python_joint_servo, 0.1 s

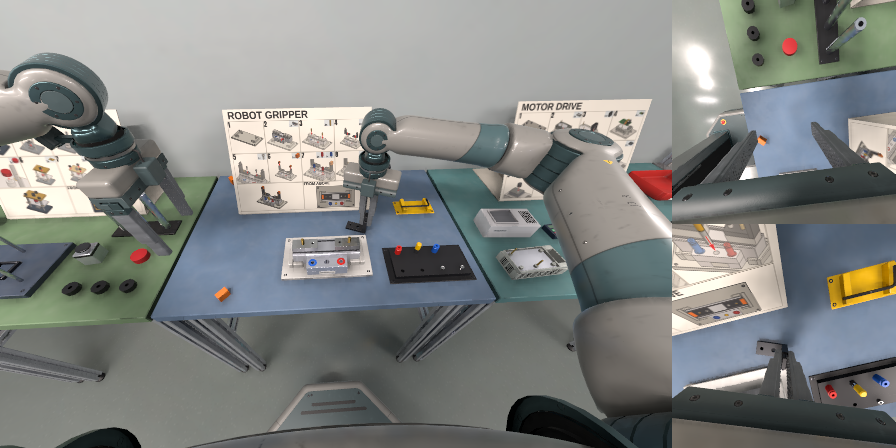R joints 88 31 -87 107 89 -93 98, 570 -116 45, 0 -1 -100, -38 -92 1, 10. L joints 110 62 -94 126 105 -95 -26, 463 316 158, 0 0 -100, 100 0 0, 99. Torso joints 638. Base. Camera 134 -3 512, 67 -4 -74, -6 -100 0
right.servo_j([1.537, 0.546, -1.517, 1.873, 1.551, -1.619, 1.717])
right.gripper.move(0.010)
left.servo_j([1.918, 1.084, -1.644, 2.202, 1.837, -1.665, -0.450])
left.gripper.move(0.099)
torso.move(0.638)
base.move(0.000, 0.000, 0.000)

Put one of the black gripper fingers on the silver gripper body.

right.servo_j([1.543, 0.545, -1.513, 1.873, 1.557, -1.624, 1.718])
right.gripper.move(0.000)
